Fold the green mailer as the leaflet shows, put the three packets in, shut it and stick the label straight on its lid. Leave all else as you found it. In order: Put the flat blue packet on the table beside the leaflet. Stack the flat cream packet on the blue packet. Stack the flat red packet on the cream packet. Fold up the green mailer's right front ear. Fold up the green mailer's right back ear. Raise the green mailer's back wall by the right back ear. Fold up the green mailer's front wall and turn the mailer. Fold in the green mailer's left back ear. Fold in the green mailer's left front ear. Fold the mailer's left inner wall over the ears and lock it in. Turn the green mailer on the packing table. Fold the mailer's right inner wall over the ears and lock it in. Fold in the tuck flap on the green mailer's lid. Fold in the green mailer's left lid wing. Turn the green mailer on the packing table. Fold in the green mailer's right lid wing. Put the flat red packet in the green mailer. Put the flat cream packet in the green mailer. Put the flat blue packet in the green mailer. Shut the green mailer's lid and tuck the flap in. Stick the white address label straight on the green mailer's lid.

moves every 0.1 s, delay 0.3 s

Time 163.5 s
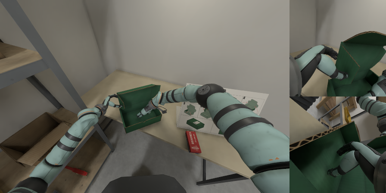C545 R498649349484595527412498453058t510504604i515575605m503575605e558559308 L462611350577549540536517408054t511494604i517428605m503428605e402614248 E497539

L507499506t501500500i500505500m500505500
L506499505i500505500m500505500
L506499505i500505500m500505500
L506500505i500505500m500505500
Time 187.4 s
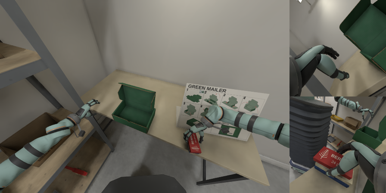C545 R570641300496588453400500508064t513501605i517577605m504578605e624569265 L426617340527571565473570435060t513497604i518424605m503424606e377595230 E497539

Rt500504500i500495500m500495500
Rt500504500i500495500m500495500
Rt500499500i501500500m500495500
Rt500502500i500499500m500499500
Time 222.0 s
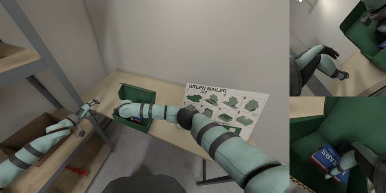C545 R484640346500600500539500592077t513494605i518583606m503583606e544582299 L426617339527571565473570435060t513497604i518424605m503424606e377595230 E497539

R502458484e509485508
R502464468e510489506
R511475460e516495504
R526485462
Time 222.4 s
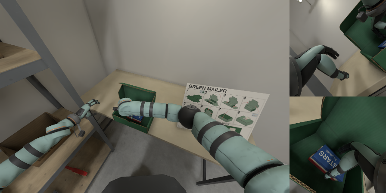C545 R484634345500600500539500592076t513495605i518583606m503583606e546580300 L426617339528571565473571435060t513497604i518424605m503424606e377595230 E497539

R538493468500499499500 L508487499499500501500t500501500i500499500m500499500
R544497474499497499500 L520469497496500502500
R542498479499493499500 L527457495493500503500
R538500482499487499500 L529453494493500503500
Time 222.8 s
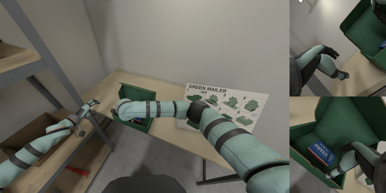C545 R489623331499600501539500592076t513495605i518583606m503583606e555577303 L426618340528571565473571435060t513497604i518424605m503424606e378595230 E497539

R535500484499483499500t500505500i500496500m500496500 L529453494493500503500e491471529
R533499485499482500500 L528454494493500503500e494469533
R534501490499482500500m500496500 L530455496493500503500
R535503497500482500500t500504500i500498500m500495500 L533458498493500503500
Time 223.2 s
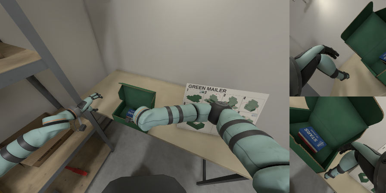C545 R506622321500600501527499596076t513495605i518583606m503583606e575577301 L436601338525577559470564429062t513498604i518424605m503423606e374587237 E497539

R532505507500482500500t500504500i500497500 L538464504493500503500
R527506517500482499500 L544472510493500503500
R522507525500482500500 L547480516493500503500
R517508528499481500500t500503500i500501500m500499500 L547486519493501503500
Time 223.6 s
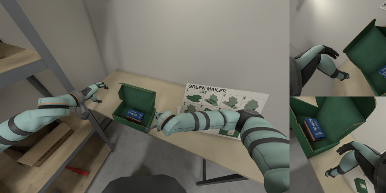C545 R521623317500600500499500600067t513500605i518579606m503579606e597577292 L449582336521584550468554422062t513498604i518424605m503423606e374575254 E497539

R515508529500481500500t500507500i500497500m500497499 L546491522494501503500
R514507529500482501500t499500500i500502500m500500499 L544495526494500503500
R514508529500482501500i500499500 L539501531494500503500
R514508529500481500500 L532508537494500502500
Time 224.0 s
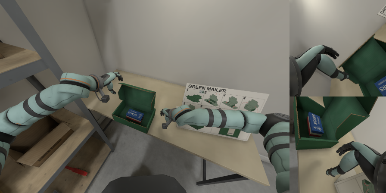C545 R531627327501600499471501596061t513503605i518577606m503576606e609572284 L469574342517590540465543417062t513498604i518424605m503423606e389570279 E497539

R512507530500481500500t500498500m500501501 L521509531496500501500
R507507532501482500500 L508504515
R498505530501482500500 L499500503500500500500
R486503527501481500500
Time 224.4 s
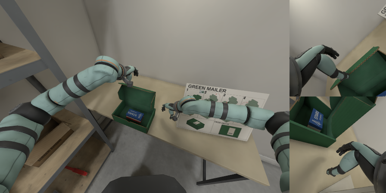C545 R537631341501600499445501584060t513504605i518577606m503576605e611567283 L486575356512595530463532413062t513498604i518424605m503423606e408567293 E497539

R476502522501481500500 L498499498
R470501515501482500500
R466499512501483500500
R464499511501484500500 L499498499
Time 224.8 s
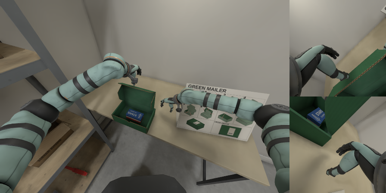C545 R537634355500600499424500565060t513503605i518576606m503576606e603567290 L489577360511595528463530412062t513498604i518424605m503423606e412566295 E497539

R460498512501489500500
R454498514501495500500
R463499510
R482498503
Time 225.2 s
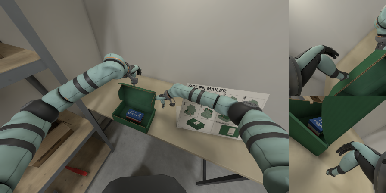C545 R523635361500600500410500543060t513503605i518576606m503576606e588572298 L489577360512595528463530412062t513498604i518424605m503423606e412566295 E497539

hold
R502498499
hold
hold
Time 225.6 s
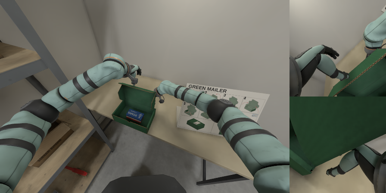C545 R509635366500600500408500538060t513503605i518576606m503576606e573574302 L489577360512595528463531412062t513498604i518424605m503423606e413566295 E497539

L500509500497500501500
L501520501493500503500
L501523500492500503500
L501523500492500503500
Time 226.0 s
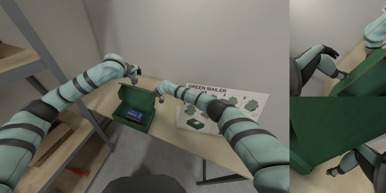C545 R508635366500600500408499539060t513503605i518576606m503576606e573574302 L489577360512595528463531412062t513498604i518424605m503423606e412567295 E497539

L501523501493500503500
L501522501496500502500t500497500i500503500m500503500
L500521498498500501500t500495500m500501499
L497520493t501481499i500511500m500505499
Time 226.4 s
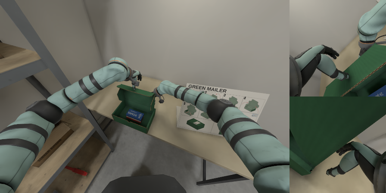C545 R508635366500600500408500539060t513503605i518576606m503576606e573574302 L489587360507598517462518409062t513498604i518424605m503423606e415568295 E497539

L495516487t502467495i500520498m500510498
L492514482t503465493i500523497m500513499
L493512482498500501500t500510501i500495500m500500501
R500498498 L494510485496500502500t500521502i500489500
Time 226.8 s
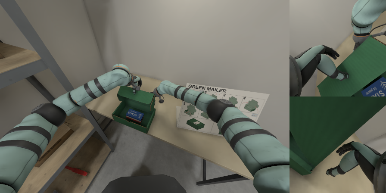C545 R508635367500600500408500539060t513503605i518576606m503576606e573574302 L489596360505599512461513409055t512494604i518427605m503426605e415572295 E497539

R498498495 L494511485496500502500t500527502i500486501
R497499491 L495511485497500501500t500519499i500492500
R496498489 L494510486t500512499i500497500
R496498488e503496501 L494511485501500500500t500501500i500501500
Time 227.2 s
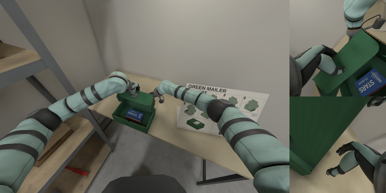C545 R508635366500600500408500539060t513503605i518576606m503576606e573574302 L486601353504599509462510408040t513484604i518432605m503431605e411575292 E497539

R496498488 L494512485504500499500t500487501i500505500
R496498489 L494513486506500497500t500484501i500505500
R497499493499500500500 L495515487508500496500
L495516488509500496500t500491500i500505500m500504499
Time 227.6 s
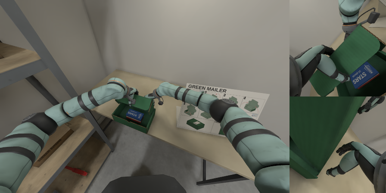C545 R507635362500600501408500539060t513503605i518576606m503576606e575573302 L483607346503600507461508408065t513503604i518425605m503427605e407578288 E497539

L495516488510500496500t500494500
Ri501499499 L495516489511500496500
L496517489512500495500m500503500
L496518489512500494500
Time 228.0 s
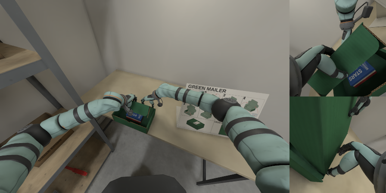C545 R506635360500600500408500539060t513503605i517576606m503576606e577572302 L481613342508598519462521410055t513494605i518427605m503426605e402586281 E497539

L496518490513500494500t501495500
Ri501501500 L497517490513500495500e495521472
L497513489506500498500i500502501m500501501
L497509489497500501500
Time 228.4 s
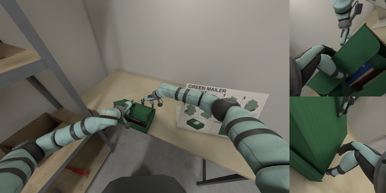C545 R506635360500600500408500539060t513503605i517575605m503576606e577572302 L479620338515592536465539415053t512494605i518428605m503428604e398596270 E497539

R501498499i501501500 L498504493490500504500i499504500m500502500
L499501496487500506500t500496500
Ri500500501 L499501497486500506500t500495500i500505500m500505500
L499502498485500506500i500505500m500505500
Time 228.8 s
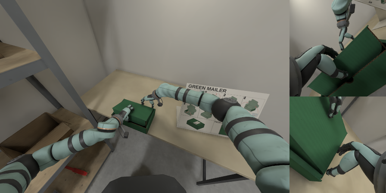C545 R506635360500600500408500539060t513503605i518575605m503576606e577572302 L478626334519588544466548419054t513493605i518427606m503427605e396602261 E497539

Ri499500500 L500502498486500506500t500495500m500506500
L500502498487500505500t500494500
L500504498490500504500i500503500
L500505498493500503500m501505500
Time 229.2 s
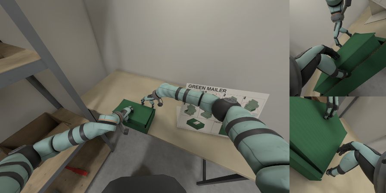C545 R506635360500600500408500539060t513503605i518576606m503576606e577572302 L477628332510596524463526411049t513491605i518430606m503428605e396596268 E497539

L500505499495500502500t500498500
L500505499497500502500
Lt500505500i500496500m500497500
Lt499507500i500495500
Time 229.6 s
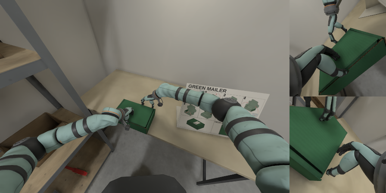C545 R506635360500600500408500539060t513503605i518576605m503576606e577572302 L477630331504599509462510408042t513487605i517433606m503431605e399593273 E497539

Li500493500m499494500
Lm500495500
Li500498500m500496500
Lm500497500
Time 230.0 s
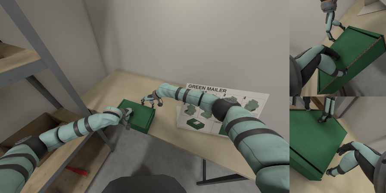C545 R506635360500600500408500539060t513503605i518576605m503576606e577572302 L477631331502600507462507408045t513489605i518432606m504431605e399593274 E497539

Li500501500
R498498499 L501499499
hold
L501499499
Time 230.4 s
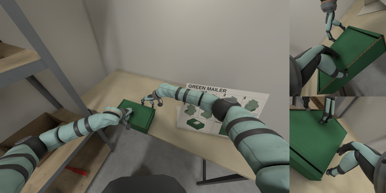C545 R506635360500600500408500539060t513503605i518576605m503576606e577572302 L477631331502600507462507408053t512493605i518427606m503427605e399593274 E497539

R500499499 Lm500501500
hold
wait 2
Lm500502501
R500499498 Li501501499m500502500
